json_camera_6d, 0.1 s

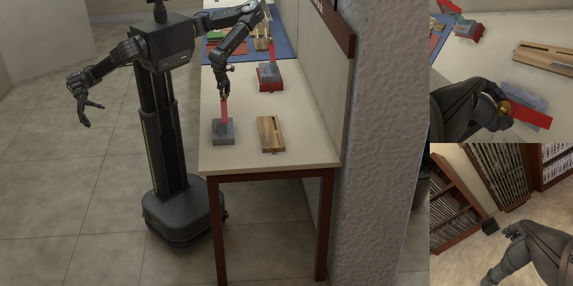R -509 -118 1930, 84 53 -6, -49 73 -48, 81, tips 13 -10 103, 18 89 104, 3 90 105, -11 90 102, -24 88 86. L 41 -228 2187, -13 98 12, -39 6 -92, 33, tips 13 -16 104, 20 -62 105, 5 -62 105, -9 -34 52, -18 -32 48. Base. Camera 1246, -7 -83 -55
{"right": {"position": [-0.509, -0.118, 1.930], "rotation": [0.215, -0.435, -0.874, -0.491, 0.725, -0.482], "gripper": 0.081, "thumb": [0.013, -0.010, 0.103], "index": [0.018, 0.089, 0.104], "middle": [0.003, 0.090, 0.105], "ring": [-0.011, 0.090, 0.102], "little": [-0.024, 0.088, 0.086]}, "left": {"position": [0.041, -0.228, 2.187], "rotation": [0.911, 0.165, -0.378, -0.392, 0.062, -0.918], "gripper": 0.033, "thumb": [0.013, -0.016, 0.104], "index": [0.020, -0.062, 0.105], "middle": [0.005, -0.062, 0.105], "ring": [-0.009, -0.034, 0.052], "little": [-0.018, -0.032, 0.048]}, "base": [0.000, 0.000, 0.000]}

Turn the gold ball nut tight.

{"right": {"position": [-0.509, -0.118, 1.930], "rotation": [0.215, -0.436, -0.874, -0.492, 0.725, -0.482], "gripper": 0.081, "thumb": [0.013, -0.010, 0.103], "index": [0.018, 0.089, 0.104], "middle": [0.003, 0.090, 0.105], "ring": [-0.011, 0.090, 0.102], "little": [-0.024, 0.088, 0.086]}, "left": {"position": [0.040, -0.228, 2.187], "rotation": [0.983, -0.153, 0.097, 0.108, 0.061, -0.992], "gripper": 0.033, "thumb": [0.013, -0.016, 0.104], "index": [0.020, -0.062, 0.105], "middle": [0.005, -0.063, 0.105], "ring": [-0.009, -0.034, 0.054], "little": [-0.018, -0.032, 0.049]}, "base": [0.000, 0.000, 0.000]}
